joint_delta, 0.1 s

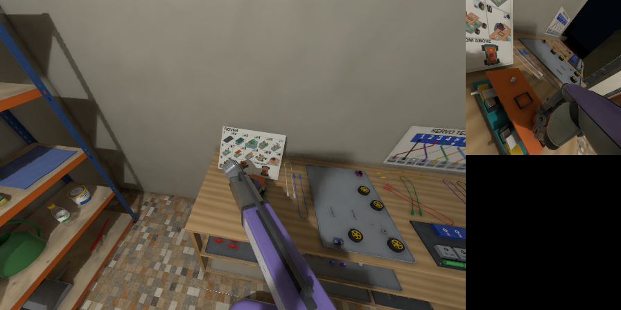R joints -28 83 138 -35 -94 109, 630 181 913, 1 1 -100, 17 -99 -1, 19, tips 15 30 122, 24 63 123, 6 64 122, -8 28 64, -17 31 57. Torso joints 691. Base. Camera 40 186 1680, 75 13 -65, 17 -99 0

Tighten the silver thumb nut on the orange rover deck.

R514505546559371688485t502510497i499494499m500496499r500500499l500500501 B500500500
